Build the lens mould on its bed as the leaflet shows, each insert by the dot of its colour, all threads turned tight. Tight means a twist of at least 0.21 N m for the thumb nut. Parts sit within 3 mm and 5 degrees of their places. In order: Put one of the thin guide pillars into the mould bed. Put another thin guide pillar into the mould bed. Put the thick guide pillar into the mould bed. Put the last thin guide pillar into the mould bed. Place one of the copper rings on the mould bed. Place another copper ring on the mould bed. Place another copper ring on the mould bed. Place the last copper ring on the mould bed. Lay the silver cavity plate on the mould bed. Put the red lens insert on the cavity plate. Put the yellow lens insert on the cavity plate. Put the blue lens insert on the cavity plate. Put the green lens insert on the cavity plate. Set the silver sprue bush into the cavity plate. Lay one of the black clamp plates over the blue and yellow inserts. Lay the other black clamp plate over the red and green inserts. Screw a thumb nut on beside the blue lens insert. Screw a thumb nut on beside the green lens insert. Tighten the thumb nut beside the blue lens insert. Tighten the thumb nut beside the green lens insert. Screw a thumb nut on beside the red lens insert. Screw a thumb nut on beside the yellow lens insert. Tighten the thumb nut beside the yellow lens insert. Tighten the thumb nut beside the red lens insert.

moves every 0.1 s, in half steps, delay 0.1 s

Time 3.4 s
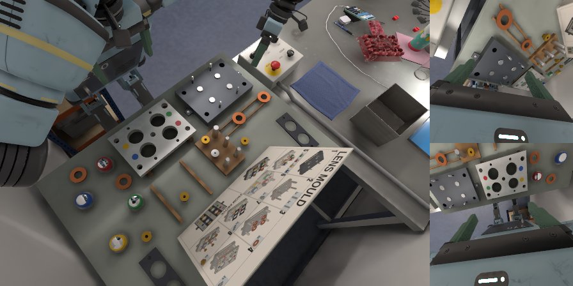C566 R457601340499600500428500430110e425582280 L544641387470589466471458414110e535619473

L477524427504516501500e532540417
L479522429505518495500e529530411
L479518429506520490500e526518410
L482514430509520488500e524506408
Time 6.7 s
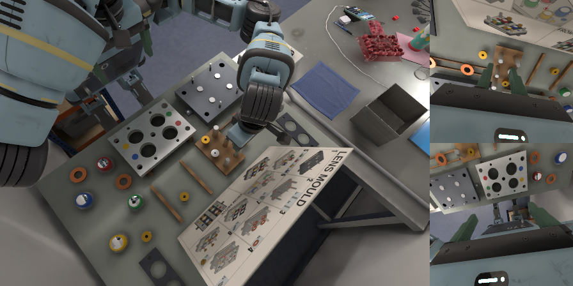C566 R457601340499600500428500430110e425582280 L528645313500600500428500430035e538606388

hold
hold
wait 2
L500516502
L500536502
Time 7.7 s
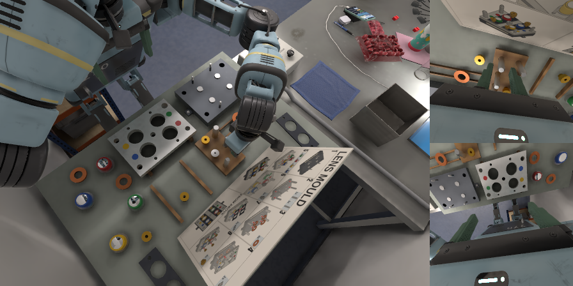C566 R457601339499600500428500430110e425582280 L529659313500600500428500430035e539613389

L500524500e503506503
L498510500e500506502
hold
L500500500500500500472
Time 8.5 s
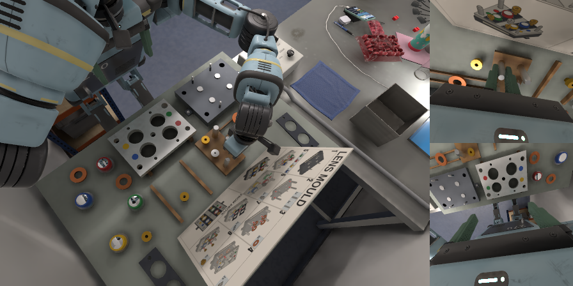C566 R457601339499600500428500430110e425582280 L529664313500600500428500431015e539616390

hold
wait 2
R508508492500500500460e488496493 L500486500
R520516479500500500460e479490489 L500472500
R534526461500502500460e467484483 L498458509
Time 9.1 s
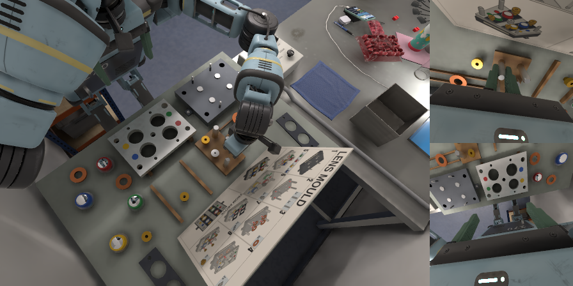C566 R458602338499600500428499430096e424581279 L529662313500600499428500431015e539615390

R546538444500504498460e461482480 L495452524500502500500
R560550431500504498460e457476483 L493458549500504500500
R568554422e471486488 L488470573502508501500
R572556420500502498500e493514489 L487484585502508501500
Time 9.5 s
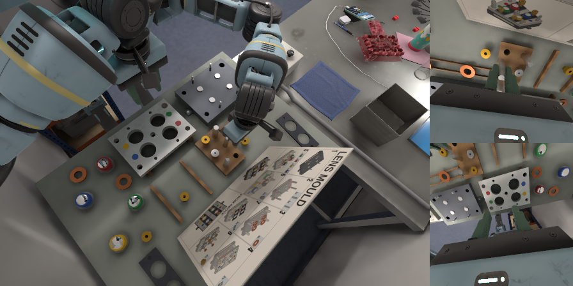C566 R469611325499600500427500432038e416577275 L527653321500600499426500433015e542611394

R574558419500504500500e512536491 L488496587500508500500
R574558419500504500500e522538497 L489504568500506500500
R572558420500504498500 L492508545502506501500
R571560418 L496506526
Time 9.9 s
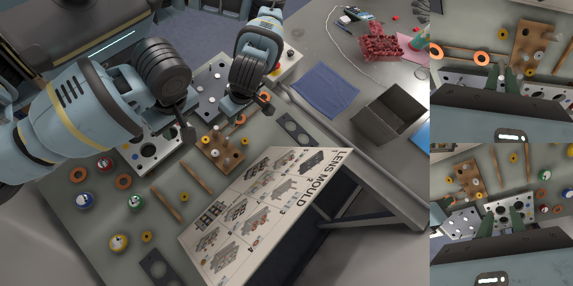C566 R485624308499600501425500434034e417582274 L525652337500600499422500437015e547612409

R571560418500502498500 L497504513
R572558422498504499500
R572558422
R568554429500502498500
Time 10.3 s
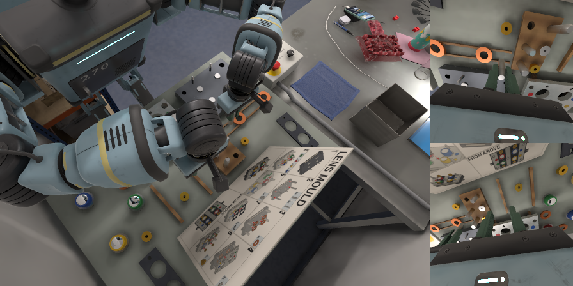C566 R501637290500600500423500436034e424591276 L524653339500600500422500438015e547612412

R559550435500504500500
R544536453
R532524470
R519514483
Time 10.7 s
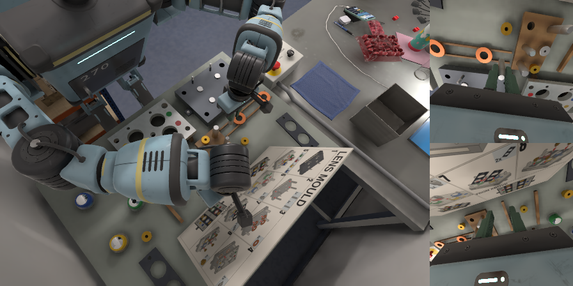C566 R512646277499600501422500437034e435598284 L524653339500600500422500438015e547612412

R508508492
R503504497
hold
hold
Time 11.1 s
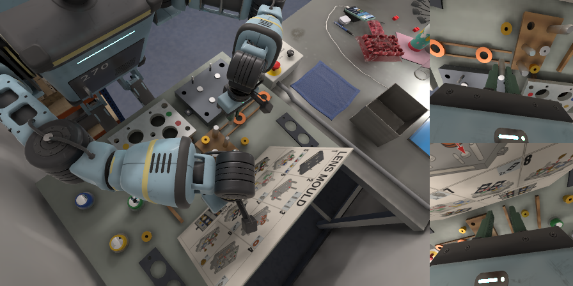C566 R514648276500600500422500437034e438599287 L524653339500600500422500438015e547612412

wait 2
B499504498
B498512496
R503498503 B498520493
L505500505498500500500 B497526491
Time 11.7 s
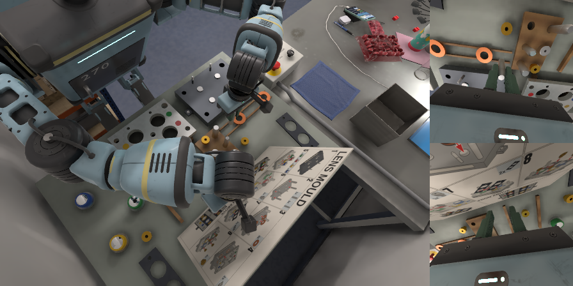C566 R514648276500600501422500438034e439599289 L524653340500600501421500438015e549612413

B496530489
B496531489
L498498500 B497529489
B497525491
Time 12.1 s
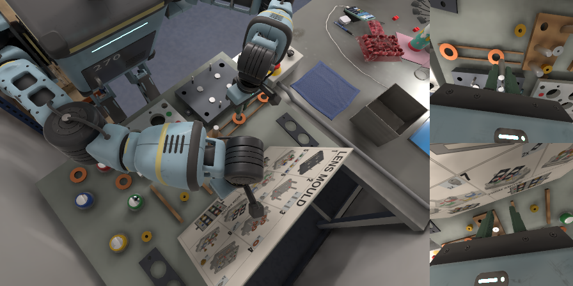C566 R519647283500600500420500440034e444599298 L531653347500600500420500441015e557612418

B498519493
B499511496
B499504498
B495504498
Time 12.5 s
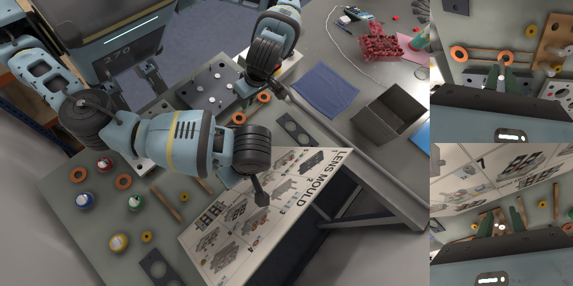C566 R522647288500600500419500442034e447599304 L536653351500600500418499442015e563612422

B490510495
B485518492
B481525489
B477529488
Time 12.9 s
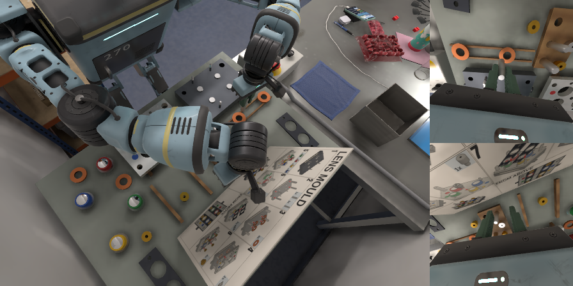C566 R521648291500600501418500443034e446599309 L535653354500600500417500444015e564612425

B474532486
B473534485
B473535485
B474533486
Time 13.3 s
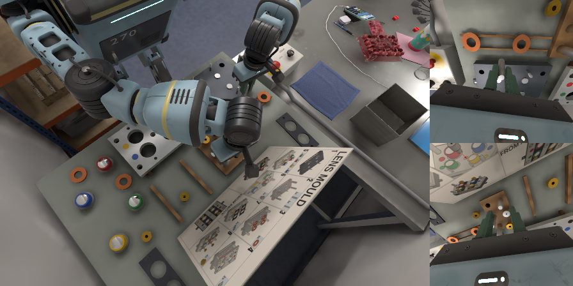C566 R519648305500600500415500447034e445599325 L536653367500600500415500447015e568612437

B476530486
B479526488
B483521491
B487516493
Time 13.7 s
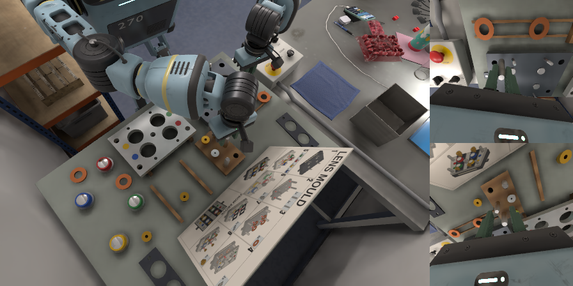C566 R518647318500600500413500450034e445599341 L538653380500600500413500451015e572612447

B493509496
hold
hold
hold
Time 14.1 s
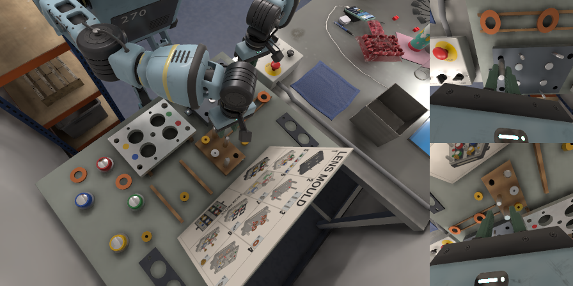C566 R518647323500600500413500451034e445599347 L539653384500600500412499452015e574612451

hold
hold
hold
hold
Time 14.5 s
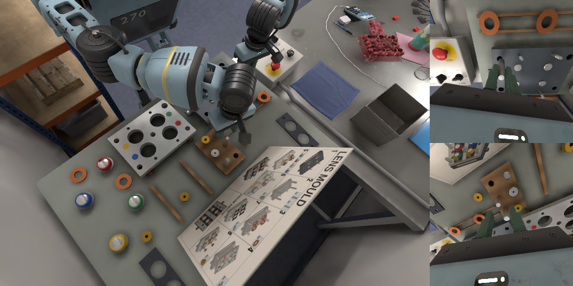C566 R518647322500600500413500451034e445599346 L538653383500600500412500452015e573612451

R502490500 L502492500
R504482501 L506486501
R505492503 L507494503
R504508501 L504510501
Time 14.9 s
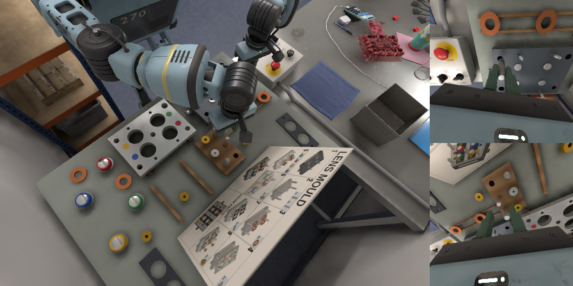C566 R518646322500600500413500451034e446598347 L539652383500600500412500452015e574612451

R502512500 L502514500
R500510500 L500508500
hold
hold
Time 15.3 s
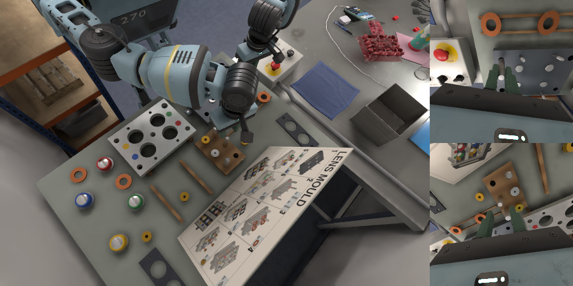C566 R519647322500600500413500451034e447599348 L540654383500600500412500452015e574613452

L500500500
hold
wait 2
R502516500 L499506502
R504536501 L497512505500500498500
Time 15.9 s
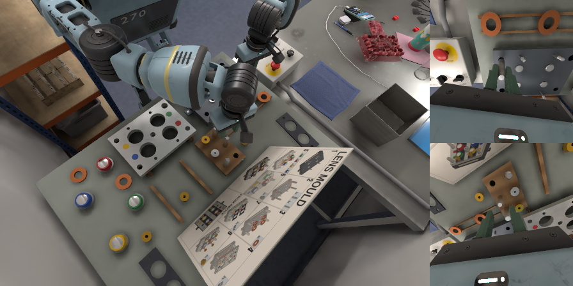C566 R519648322500600500413500451034e446599348 L539654384500600500412500452015e574613452

R504558501498500499500 L499516504
R504568501 L499514502
R502564500 L498518500
R500550502500500500473 L500520500
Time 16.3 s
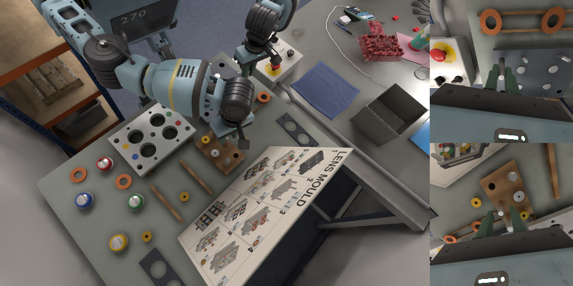C566 R520661323500600499413500451034e446605346 L539657384501600500412500452015e574614452

R500526502 L500522500
L500522500
L500514500
hold
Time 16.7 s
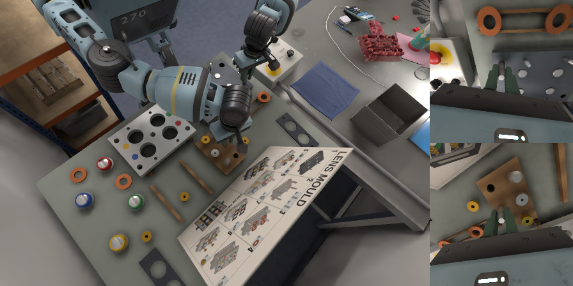C566 R520666323500600499413500451015e446608346 L539662384501600500412500452015e574617453

hold
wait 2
L500500500500500500515
hold
R500500500
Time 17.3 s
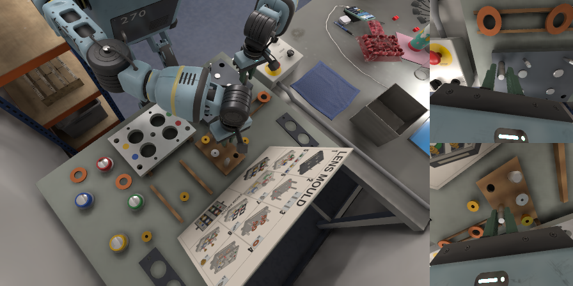C566 R520665323500600499413500451015e446608346 L539662384500600500412500452030e574617453

hold
R500492500 L500492500
R500478500 L500476498
R500454500 L501460485500500500509
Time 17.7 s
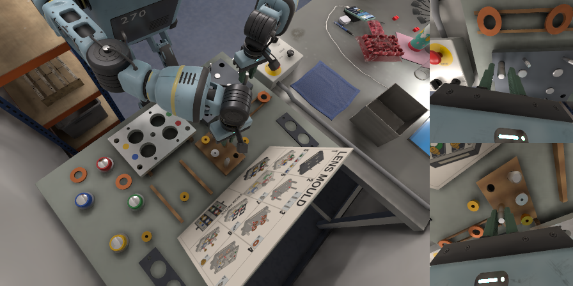C566 R520664323500600499413500451015e446608346 L539661384500600500412500452030e574617453

R500430500 L503448469
R496418507 L504456446
R488422519 L505482423e471480437
R478436538 L505502417
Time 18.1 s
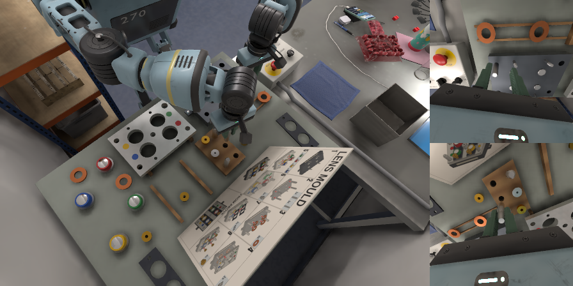C566 R519649324501600499413500451015e446601347 L540652375500600500412500452039e572613446

R466456557 L504508429
R456486574 L504510454
R453514581 L502506475
R457536578 L502504489
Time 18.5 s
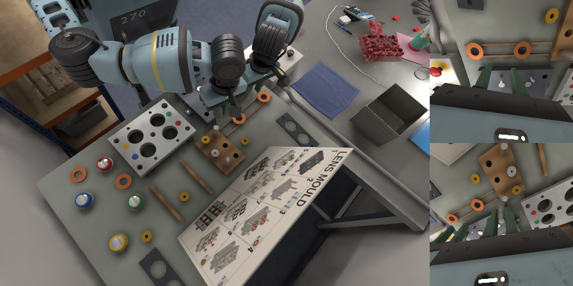C566 R511642337501600499413500451015e436595340 L541653362500600500412500452039e565611435

R462544566
R472544548
R484542526 L500500500
R494534512
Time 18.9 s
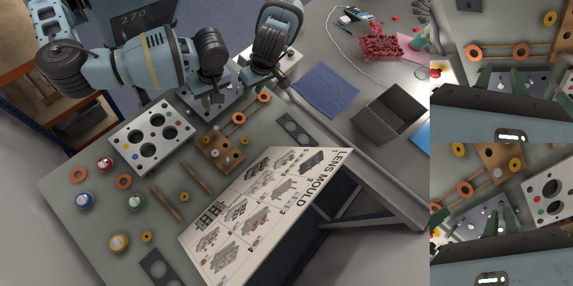C566 R504651350500600499413500451015e428599335 L541653361500600500412500452039e565611434

R499520502 L500500500502500500500
R500510500
L500500500500500500500
hold
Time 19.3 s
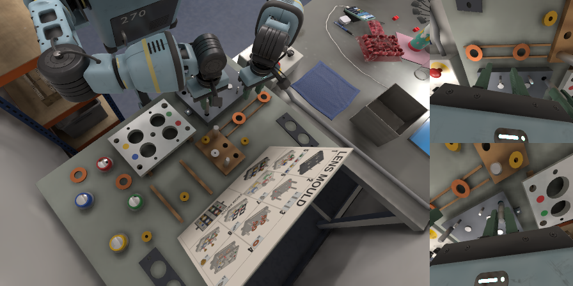C566 R503655350500600499413500451015e428602335 L541653361501600501412501452039e564611434

hold
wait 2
R502504501
R503510503
R501514504
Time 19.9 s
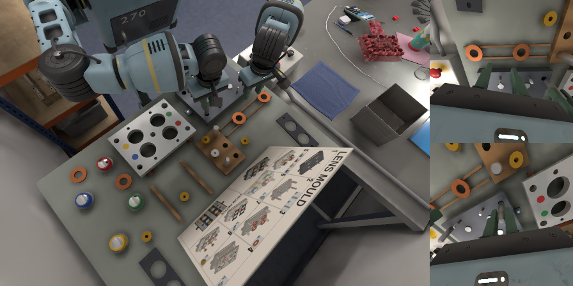C566 R504656351500600499413500451015e428602335 L541653361501600500412501452039e565611434

R500514502
R500516500
R500520500
R500522500
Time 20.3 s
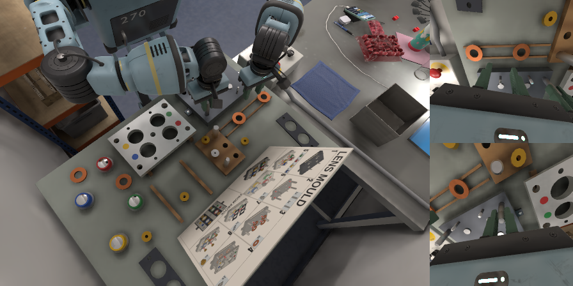C566 R504659351500600499413500451015e428604335 L541653361501600500412501452039e565611434

R500520500
R500512500
hold
R500500500
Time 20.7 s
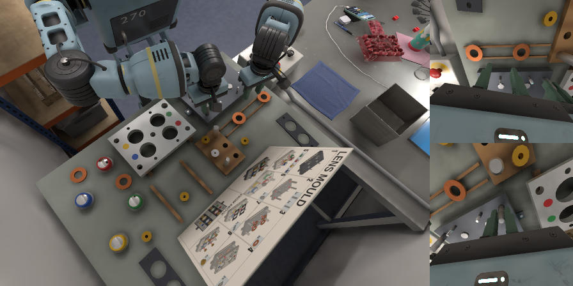C566 R504663351500600499413500451015e428606335 L541653361501600500412501452039e565611434

hold
R500500500500500500515
hold
hold
hold
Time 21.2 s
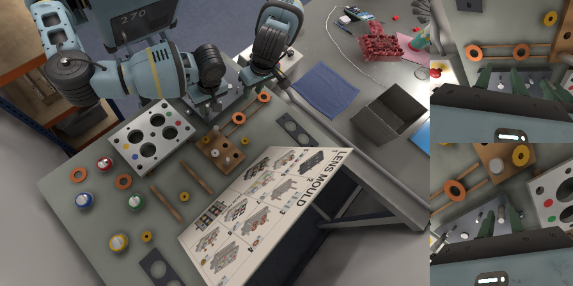C566 R504663351500600499413500451030e428606335 L541653361501600500412501452039e565611434

R500498500
R500488500
R499474496500500500505e498476500
R494456485e491470498
R489446472498500499500 L498498499
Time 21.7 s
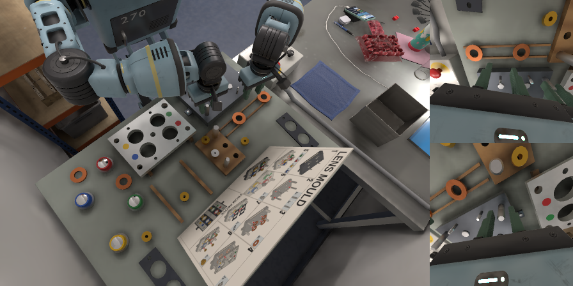C566 R504661351500600499413500451035e428604335 L541653361501600500412501452039e565611434

R480456449493500497500 L490498492
R473474428493500496500 L481496480
R466492407490500494500 L465496463
R462504392488500494500 L446494447
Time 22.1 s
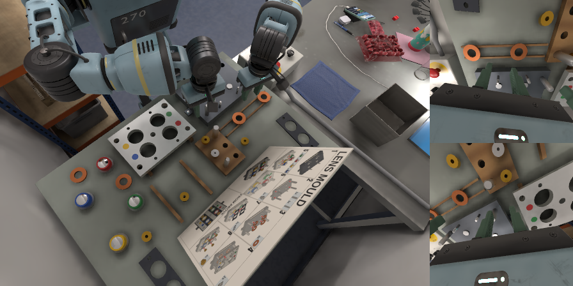C566 R500652340502600496413500451035e422599332 L539653359500600500412500452039e563611431

R460510388488500494500 L431492432e437486431
R458510391488500494500 L425490423e423480426
R462508400490500494500 L423490424e416482431
R467508413491500496500 L428492429
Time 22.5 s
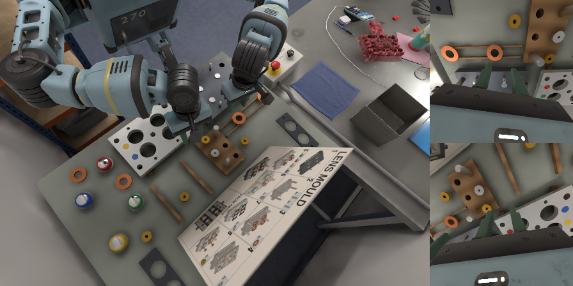C566 R492653316507599488413500451035e411600329 L525651345500600501412501452039e550609417

R477504438493500496500 L443492441
R484504459495500497500 L457498459
R493502477 L476508477
R497500488 L491518490
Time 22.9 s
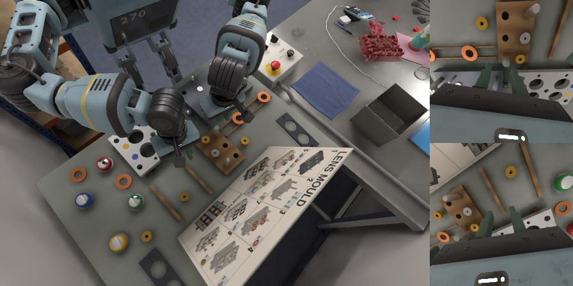C566 R486654302510598483413501451035e405602327 L512650332500600501412501452039e533606406

R499500496498500500500 L499520496
L500512498
hold
hold
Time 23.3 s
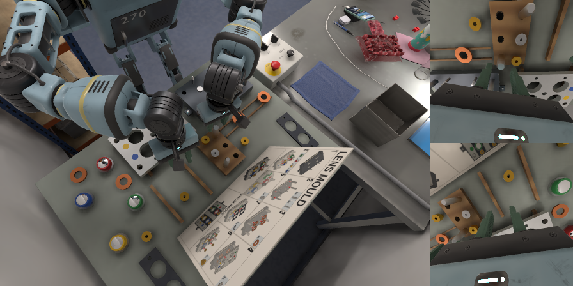C566 R486654300510598482413500451035e405602327 L511653331500600500412501452039e531608405

hold
hold
hold
L500510502
L503520503
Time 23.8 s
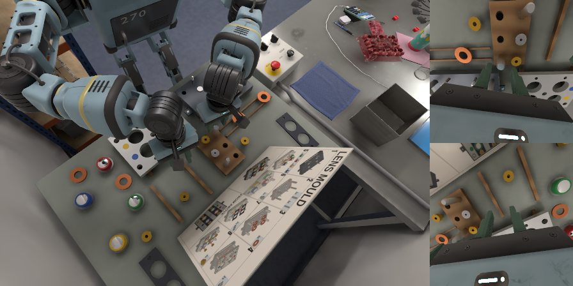C566 R486654300510598482413500451035e405602327 L511653331500600500412501452039e531608405

L502532501
L500540500
L498540500
L500528500
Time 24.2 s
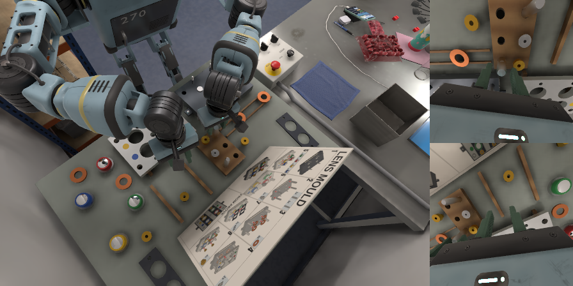C566 R486654300510598482413500451035e405602327 L511661331501600500412501452039e532612405

L500516500
hold
hold
L500498500498500500471
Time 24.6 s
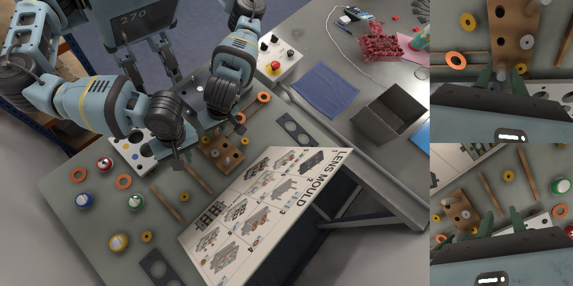C566 R486654300510598482413500451035e405602327 L511664331500600500412501452039e532614405

hold
hold
hold
hold
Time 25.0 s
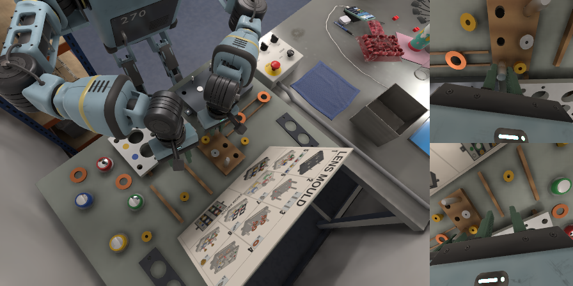C566 R486654300510598482413500451035e405602327 L511664331500600499412500452020e532614406

hold
L500486500
R502500500 L501470504e504478499
R515498503 L502450516e518472508
R530496505 L504440534e535474517
R558492509 L508436560e560474535
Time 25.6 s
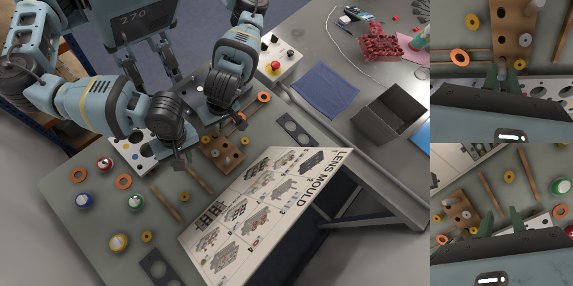C566 R487654300510598482413500451035e406602328 L511658333500600500412500452020e534611406

R579490512 L510442586e575480548
R598486516 L512452604e580486559
R605486517 L512464614e580476570
R591488514 L513482618e575480575
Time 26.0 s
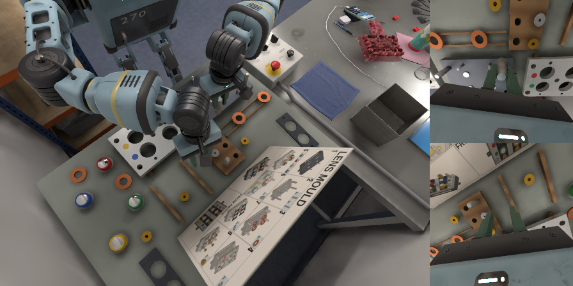C566 R503652303510598482413500451035e423601333 L513646350501600499412500452020e549607417

R568496509 L512498622e570494580
R540506505 L512510620e562508580
R519518502 L512518620e556516581
R506518499 L511520619e548516581
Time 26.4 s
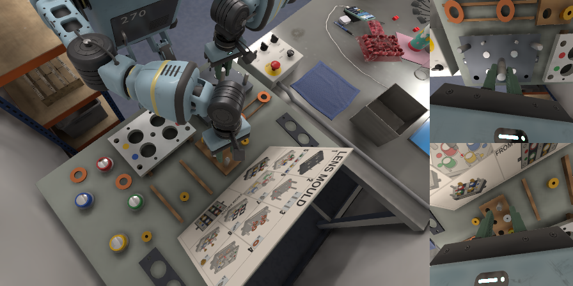C566 R518651305510598482413500451035e441601343 L516644376501600499412500452020e565605434

R502512500 L510520615e542514583
L508516597e531506573
L507514572
L504520544
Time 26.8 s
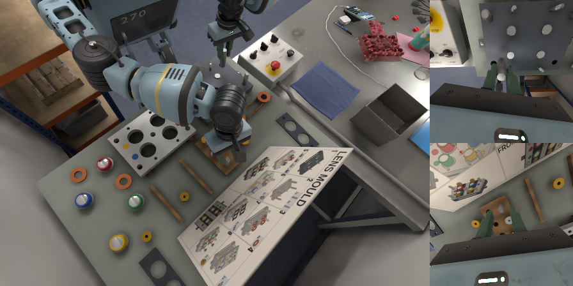C566 R519654305510598482413500451035e442603343 L518649399501600499412500452020e574607452

L501526522
L499518506
L500510502
L500504500
